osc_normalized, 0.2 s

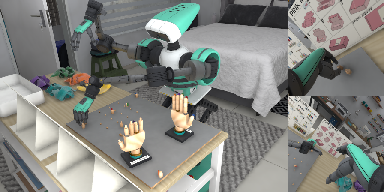R 462 -302 1192, 0 -1 -100, 100 0 0, 96, tips 15 -12 123, 21 106 124, 4 106 125, -13 107 122, -28 104 102. L 631 -164 849, 5 1 -100, -99 -9 -6, 8, tips 15 -30 124, 16 -62 126, 6 -43 74, -10 -40 66, -22 -39 60. Base. Camera 1127 875 1512, -60 -67 -44, -72 69 -6

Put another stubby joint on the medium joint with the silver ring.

[0.000, 0.000, 0.000, 0.000, 0.000, 0.000, -1.00, 0.000, 0.000, 0.000, 0.000, 0.000, 0.000, 0.000, 0.000, 0.000, 0.000, 0.000, 0.000, 0.000, 0.000, 0.000, -0.002, 0.000, -0.022, 0.000, 0.000, 0.000, 0.97, 0.000, -0.015, 0.000, 0.001, 0.022, 0.001, 0.000, 0.000, 0.000, 0.000, 0.000, 0.000, 0.000, 0.000, 0.000, 0.000, 0.000, 0.000]
